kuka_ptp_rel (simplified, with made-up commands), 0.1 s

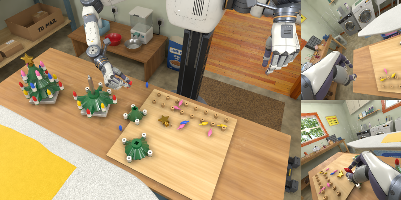R joints 61 58 -87 95 -9 25 136, 538 -116 155, -20 87 -46, 93 32 20, 2, tips 15 34 124, 16 59 125, 6 44 69, -10 41 61, -21 40 56. L joints 91 78 -59 123 73 -100 60, 460 379 383, 0 0 -100, -92 -39 0, 11, tips 15 -29 124, 15 -66 125, 6 -44 74, -10 -40 66, -21 -39 60. Torso joints 720. Base. Camera 1127 301 843, -59 -31 -74, -46 89 0

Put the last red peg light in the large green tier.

R: PTP_REL {A1 -3.79, A2 1.25, A3 3.26, A4 -0.87, A5 2.76, A6 2.11, A7 -0.93}
R: GRIP(0.0)
R: SET_thumb({thumb_x 0.1, thumb_y -0.9, thumb_z 0.0})
R: SET_index({index_x 0.1, index_y 1.4, index_z 0.7})
R: SET_middle({middle_x 0.0, middle_y 0.1, middle_z -1.2})
R: SET_ring({ring_x 0.0, ring_y 0.3, ring_z -1.4})
R: SET_little({little_x 0.8, little_y 0.9, little_z -1.6})
L: PTP_REL {A1 0.02, A2 -0.03, A3 0.01, A4 -0.05, A5 0.01, A6 -0.03, A7 -0.03}
L: GRIP(11.4)
